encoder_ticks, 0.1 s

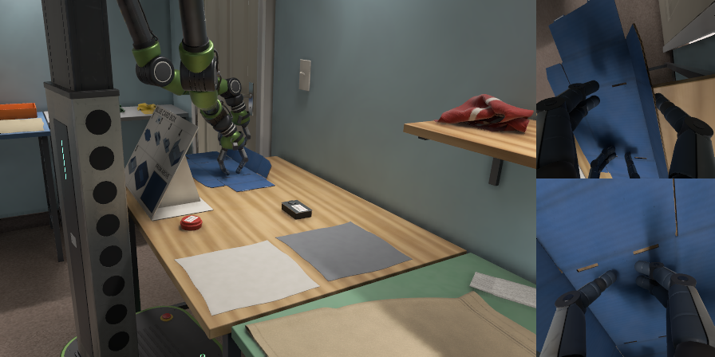R joints -51 22 46 -44 -61 -87, 446 122 19, 0 1 -100, -93 37 0, 25, tips 0 -21 145, 12 21 146, -12 21 146. L joints 7 14 69 13 -60 136, 556 291 75, -17 21 -96, 84 -48 -25, 73, tips 0 46 146, 12 -44 147, -12 -44 147. Torso joints 782. Base. Camera -481 -1243 537, 60 74 -32, 78 -62 3
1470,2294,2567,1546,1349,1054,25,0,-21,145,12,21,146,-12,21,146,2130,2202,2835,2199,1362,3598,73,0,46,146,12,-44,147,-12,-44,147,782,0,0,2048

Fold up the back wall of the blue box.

1472,2303,2532,1536,1363,1074,36,0,-30,147,12,22,147,-12,21,147,2150,2188,2859,2232,1338,3584,58,0,41,145,12,-44,147,-12,-44,147,781,0,0,2048
